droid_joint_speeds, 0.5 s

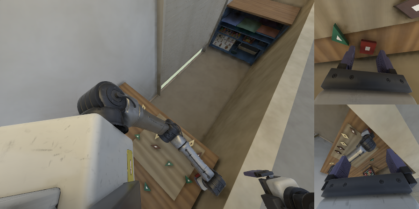R joints 84 29 -79 107 88 -99 78, 480 -81 1244, 0 0 -100, 0 -100 0, 94. L joints 33 -2 -66 71 29 -87 -11, 426 -79 874, 0 0 -100, 95 32 0, 57. Torso joints 538. Base. Camera 170 63 1668, 8 46 -88, 99 -16 0

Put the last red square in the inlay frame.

[0.00, 0.00, 0.00, 0.00, 0.00, 0.00, 0.00, 0.00, 0.02, -0.04, 0.01, -0.08, 0.01, 0.02, -0.01, 0.39, 0.000, 0.000, 0.000, 0.000]
